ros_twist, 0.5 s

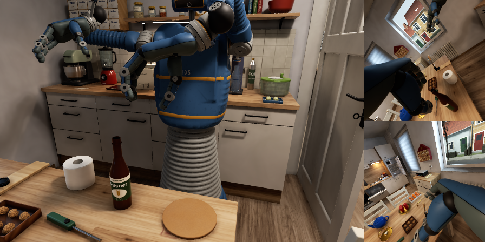R 602 -419 1266, 64 38 -67, 50 -86 0, 154, tips 26 -17 196, 37 167 199, 7 168 200, -22 168 194. L 778 51 1133, 25 -21 -95, -21 94 -26, 72, tips 26 -26 198, 37 -124 199, 7 -124 199, -22 -125 194. Camera 1413 345 1293, -91 -27 -32, -28 96 0

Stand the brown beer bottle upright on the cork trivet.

right_twist: {linear: {x: 0.000, y: 0.001, z: 0.000}, angular: {x: 0.00, y: 0.00, z: 0.00}}
right_gripper: {position: 0.154}
right_thumb: {thumb_x: 0.000, thumb_y: 0.000, thumb_z: 0.000}
right_index: {index_x: 0.000, index_y: 0.000, index_z: 0.000}
right_middle: {middle_x: 0.000, middle_y: 0.000, middle_z: 0.000}
right_ring: {ring_x: 0.000, ring_y: 0.000, ring_z: 0.000}
left_twist: {linear: {x: 0.051, y: -0.119, z: -0.094}, angular: {x: 0.39, y: -0.45, z: -0.76}}
left_gripper: {position: 0.072}
left_thumb: {thumb_x: 0.000, thumb_y: 0.000, thumb_z: 0.000}
left_index: {index_x: 0.000, index_y: 0.000, index_z: 0.000}
left_middle: {middle_x: 0.000, middle_y: 0.000, middle_z: 0.000}
left_ring: {ring_x: 0.000, ring_y: 0.000, ring_z: 0.000}
